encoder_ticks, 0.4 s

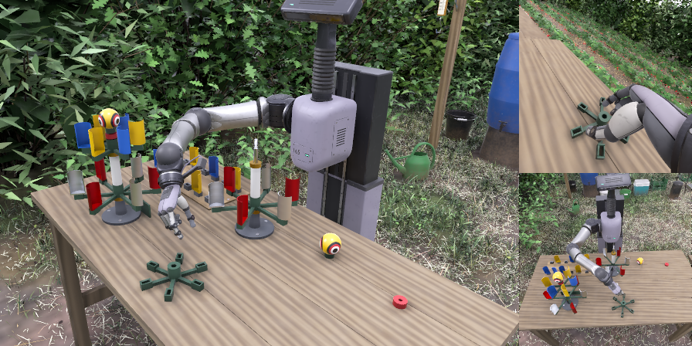R joints 85 33 94 81 -82 -45 27, 581 39 119, -23 46 -86, 90 44 -1, 29, tips 13 10 105, 13 68 105, 5 36 62, -8 34 56. Torso joints 675. Base. Camera 1062 841 686, -61 -68 -41, -75 66 2
3013,2426,3113,2966,1120,1533,2352,29,13,10,105,13,68,105,5,36,62,-8,34,56,675,0,0,2048

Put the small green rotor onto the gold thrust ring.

2988,2328,3058,2816,1061,1625,2433,29,14,11,105,14,69,105,5,36,63,-8,34,55,675,0,0,2048
